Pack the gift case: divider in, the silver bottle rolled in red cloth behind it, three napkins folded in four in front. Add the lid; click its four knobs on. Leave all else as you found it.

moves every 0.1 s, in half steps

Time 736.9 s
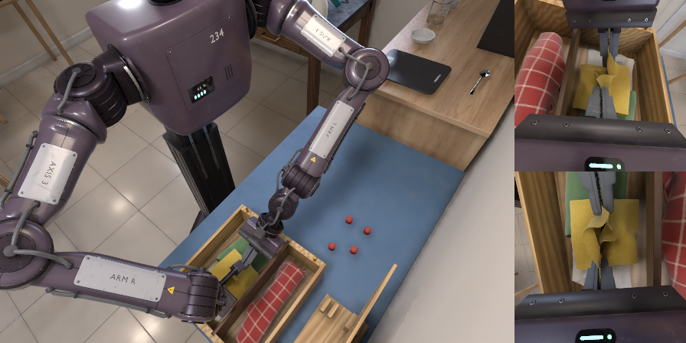C553 R452713314494592538571531437002e400600296 L468707324444569454426483565002e549617403

hold
hold
hold
hold
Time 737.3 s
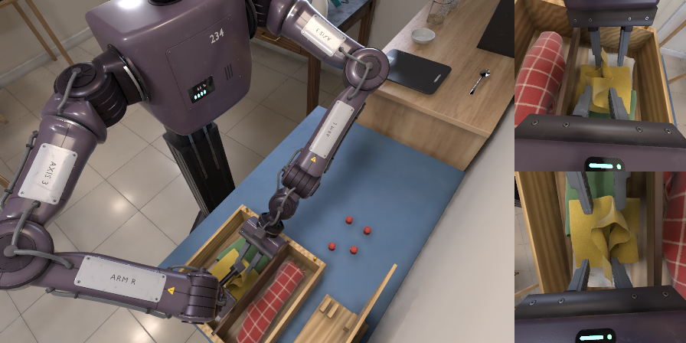C553 R452713314493592538571531437037e400600296 L468707325444569454426483565030e550617404

hold
hold
L500498504
R500494500 L503496505
R503486496 L506492508
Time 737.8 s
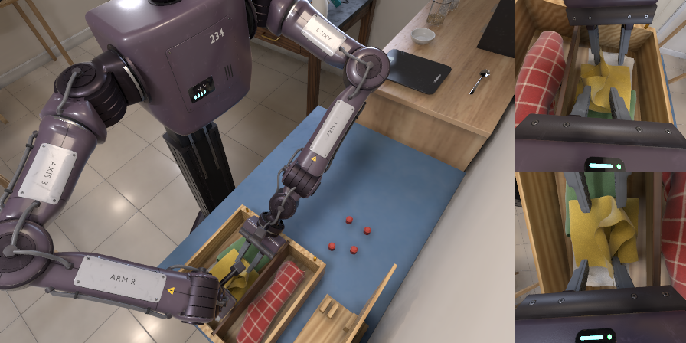C553 R452712313493592538571531437037e400600296 L468707325444569454426483565030e550617404

R504478495 L509488513
R503474494 L510484515
R504472491 L513482516
R504472491 L515480515
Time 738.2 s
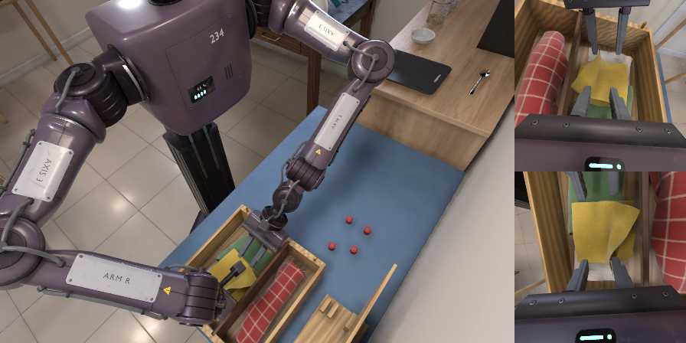C553 R453707311494592538571531437037e399598296 L471703328444569454426483565030e553615406

R504472491 L516480517
R504470491 L516480517
R503470492e504482498 L516480517
R502472490497500499500 L515480515499500498500
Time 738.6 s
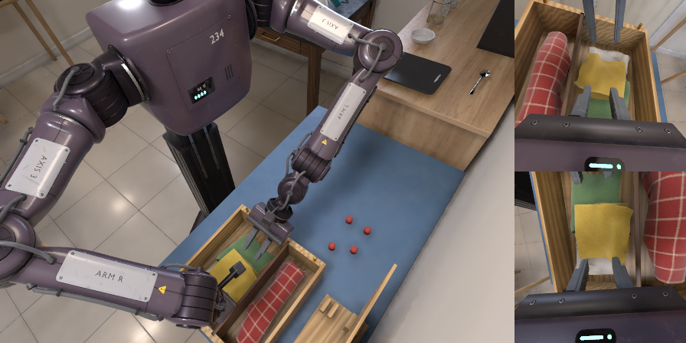C553 R454700308494592538571531437037e398594296 L475699331444569454426483565030e557611410

R497474490 L513480516500500496500
R492474489498500496500 L511478517500502496500
R492474489497498495500 L512478519499502494500
R490474489495498496500 L512478519498500492500
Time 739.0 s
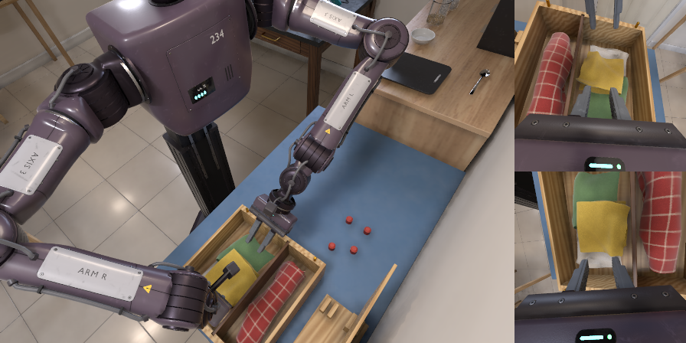C553 R452695305496593535572527437037e394592297 L477695334447571454426486565030e559607413

R489474488495500496500 L512480519498500492500
R487476489495500496500 L511478517499500494500e508476507
R489476488495500496500 L511478517499500494500e508474507
R489476488495500496500 L511478517498502492500
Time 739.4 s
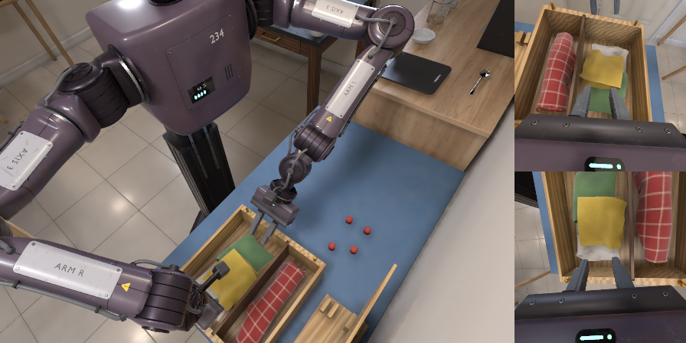C553 R450690302500595532573522436037e388589299 L480690338451573453425491565030e562602415

R490474489495500496500 L512480519498502492500
R488474490495500496500 L512478519499500494500
R487474489495500496500 L512478519499500494500
R489476488496500497500 L511480517498500492500
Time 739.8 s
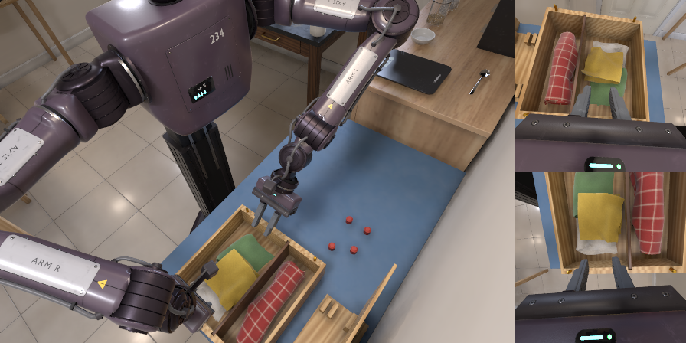C553 R447685299502596529574518435037e381588301 L482686341454575453425496566030e564597419

R490476489498500496500 L510480515499500494500
R492480493498500496500 L509482513498500496500
R494486497496500497500 L506486511498500496500
R496490497 L505492509
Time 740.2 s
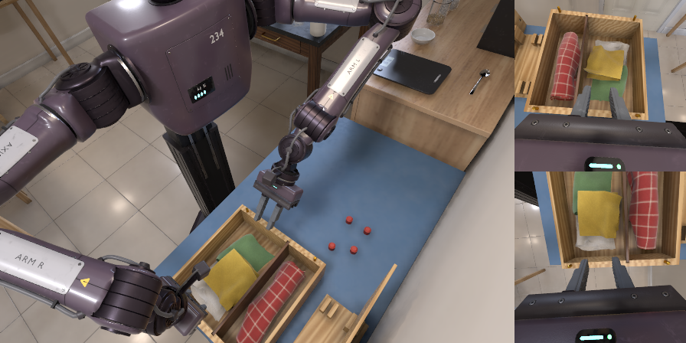C553 R445681297505596527574515435037e378588303 L484682343457577452425500566030e565594421

hold
R501498502
hold
hold
hold
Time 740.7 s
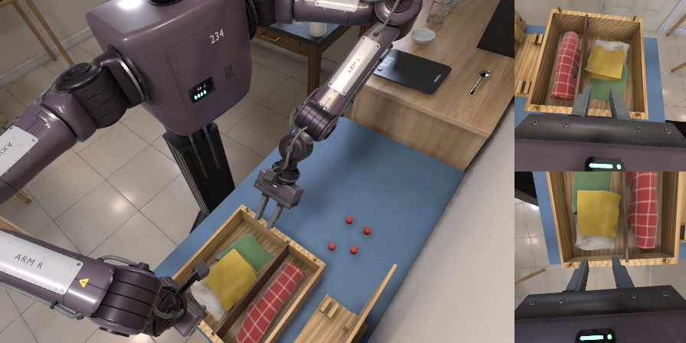C553 R445680296505596527574515435037e377588303 L485682343457577452425499566030e565594421

hold
hold
R503498505 L502500504
L503500505
hold
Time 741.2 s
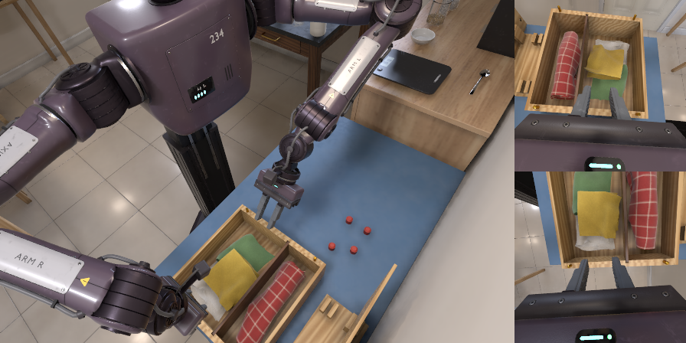C553 R446680297505596527574515435037e378588303 L485682344457577452425499566030e565594422

hold
hold
R505490502500500500492 L505496509501500497500
R512480501497500499500 L511492517
R523468497495500498500 L522490529503502496500
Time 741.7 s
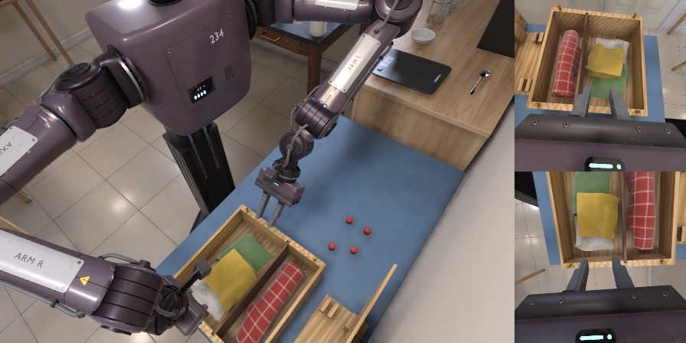C553 R447679296505596526574514435034e378587303 L486681345458577452425500566030e566593423

R532456497493500499500 L531486538504502495500
R538448496491498500500 L536484542506500495500
R540446495491498500500e532470488 L538484546506500495500e506468537
R539446493491500500500e536456490 L536482547506500495500e506468542
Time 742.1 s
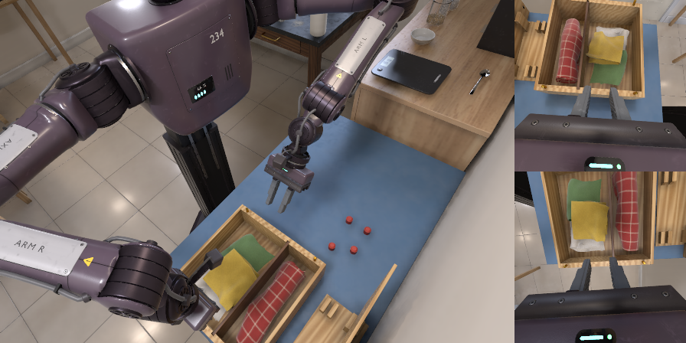C553 R455668295506598521575510435029e383583301 L494678354461581456425500566030e568587432

R538444491491500500500e539450493 L535482545508500494500
R539448493491500500500 L535484545508500494500
R544452493491500500500e546460494 L535486545506500495500
R552460491492500502500e555458494 L536488542505500493500
